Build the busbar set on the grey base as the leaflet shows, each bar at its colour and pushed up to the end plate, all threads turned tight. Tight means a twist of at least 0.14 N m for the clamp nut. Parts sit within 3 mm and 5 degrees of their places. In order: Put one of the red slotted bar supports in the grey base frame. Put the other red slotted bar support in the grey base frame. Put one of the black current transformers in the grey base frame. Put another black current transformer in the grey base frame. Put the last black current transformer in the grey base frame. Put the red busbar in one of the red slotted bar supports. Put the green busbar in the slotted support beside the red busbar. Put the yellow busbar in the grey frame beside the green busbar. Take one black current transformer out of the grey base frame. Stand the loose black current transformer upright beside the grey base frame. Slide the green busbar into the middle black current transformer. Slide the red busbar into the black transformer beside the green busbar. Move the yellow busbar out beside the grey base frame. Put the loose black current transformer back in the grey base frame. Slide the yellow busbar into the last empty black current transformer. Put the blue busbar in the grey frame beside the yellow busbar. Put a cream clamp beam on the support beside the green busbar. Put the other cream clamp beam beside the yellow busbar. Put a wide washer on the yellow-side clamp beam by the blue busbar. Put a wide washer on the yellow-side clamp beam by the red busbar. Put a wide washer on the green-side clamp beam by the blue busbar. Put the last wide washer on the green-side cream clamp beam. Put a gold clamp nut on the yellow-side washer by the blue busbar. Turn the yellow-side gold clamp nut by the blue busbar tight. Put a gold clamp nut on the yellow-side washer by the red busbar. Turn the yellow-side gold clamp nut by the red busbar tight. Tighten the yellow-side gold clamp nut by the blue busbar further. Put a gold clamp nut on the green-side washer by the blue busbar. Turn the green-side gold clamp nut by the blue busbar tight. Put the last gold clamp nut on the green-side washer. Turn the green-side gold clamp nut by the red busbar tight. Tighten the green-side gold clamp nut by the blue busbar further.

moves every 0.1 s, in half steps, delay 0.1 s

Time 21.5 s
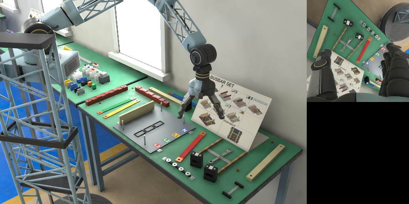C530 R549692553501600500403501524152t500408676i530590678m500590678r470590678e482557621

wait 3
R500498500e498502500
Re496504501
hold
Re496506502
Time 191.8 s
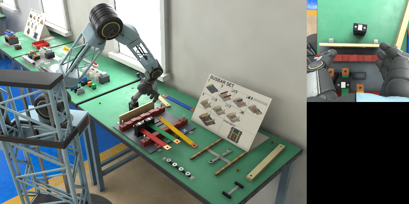C530 R480736659474591533578499563116t500426677i530567679m500566678r470567678e449591572

R555504414493498495500t500507500i500490500m500489500r500489500
R553506410494498497500t500508500i500489500m500489500r500489500
R553508412t500509500i500489500m500489500r500489500
R553512412496500499500t500510500i500489500m500489500r500489500e509512459
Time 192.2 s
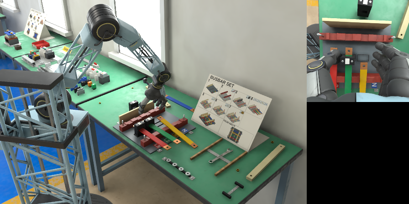C530 R490737642476592530577500564098t500433677i530556679m500554678r470555678e448591567

R553514412498500498500t500510499i500489500m500488500r500488500
R555514412t500510499i500489500m500488500r500488500e508514471
R553514412t500510500i500489500m500488500r500488500e506510487
R553512414t500510500i500488500m500489500r500489500e510508499
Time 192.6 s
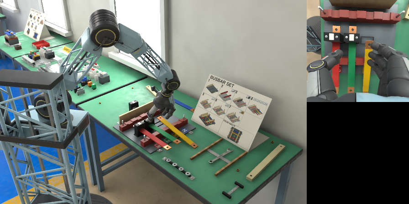C530 R503740620476593529577499564069t500446676i530541679m500539678r470539678e450594558

R555514414t500510500i500494500m500495500r500495500e515512494
R557516414t500511500i500494500m500496500r500496500e518516498
R555516414t500512500e519520493
R554514420498500498500t500512500r500498500e520522483
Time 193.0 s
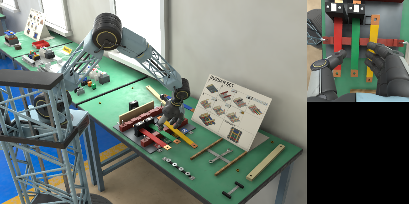C530 R514743604476593529577499564053t500456676i530533679m500532678r470533678e452597557

R550516423496500497500t500506499i500496499m500496499r500496499e519520491
R540520438496498497500t500501500i500499500m500500499r500499500e519516506
R526524464t500502500m500501500
R514520482498500498500t500503500i500501500
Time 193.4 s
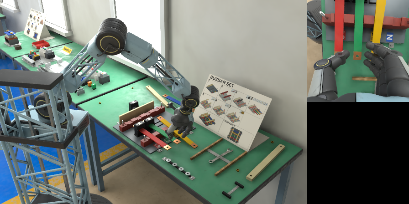C530 R524748588477593527576500565044t500463676i530531678m500531678r470531678e458602555

R505510493
R500500500
hold
hold
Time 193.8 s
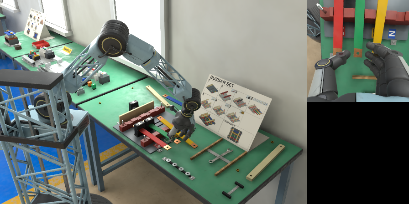C530 R524749587478594527576500564042t500466676i530531678m500532678r470531678e459603555

hold
hold
hold
R500516500
R500530500498500498500
